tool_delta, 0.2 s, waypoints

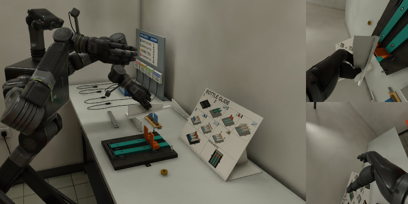R -85 175 1019, 90 11 43, 42 8 -90, 96, tips 15 -12 123, 21 106 124, 4 106 125, -13 107 122, -28 104 102. L -18 531 1360, 57 75 34, -50 -2 87, 0, tips 16 -41 124, 24 -53 125, 7 -51 125, -10 -43 56, -22 -42 51. Base. Camera 721, 1 35 94, 100 -2 0

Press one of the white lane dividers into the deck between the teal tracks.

R500500500500500500500 L538470476512500516500t504460476i495519491m497520487r500500500l500500500 B500500500
